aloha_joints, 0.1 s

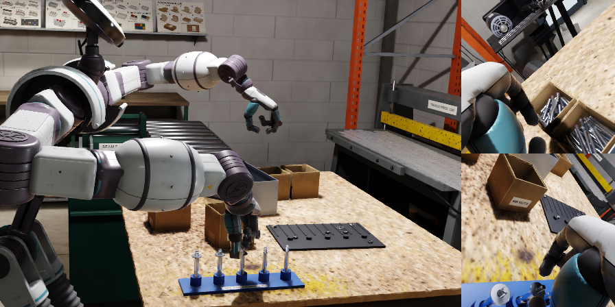R joints 63 88 -51 119 112 -51 -51, 537 -374 81, 10 2 -99, 35 93 6, 18, tips 24 30 133, 26 84 135, 9 54 89. L joints 128 84 -98 122 73 -68 41, 616 423 222, 0 0 -100, -100 0 0, 8, tips 24 -38 133, 26 -79 136, 9 -54 93. Torso joints 498. Base. Camera 481 -1726 615, 1 98 -21, 100 0 4
[2.232, 1.472, -1.710, 2.127, 1.272, -1.185, 0.717, 0.07, 0.024, -0.038, 0.133, 0.026, -0.079, 0.136, 0.009, -0.054, 0.093, 1.103, 1.537, -0.886, 2.078, 1.947, -0.891, -0.890, 0.15, 0.024, 0.030, 0.133, 0.026, 0.084, 0.135, 0.009, 0.054, 0.089, 0.498, 0.000, 0.000, 0.000]

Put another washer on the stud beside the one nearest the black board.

[2.232, 1.472, -1.710, 2.127, 1.273, -1.185, 0.717, 0.06, 0.024, -0.038, 0.133, 0.026, -0.079, 0.136, 0.009, -0.054, 0.092, 1.103, 1.537, -0.886, 2.079, 1.947, -0.891, -0.890, 0.15, 0.024, 0.031, 0.133, 0.026, 0.084, 0.135, 0.009, 0.054, 0.092, 0.498, 0.000, 0.000, 0.000]
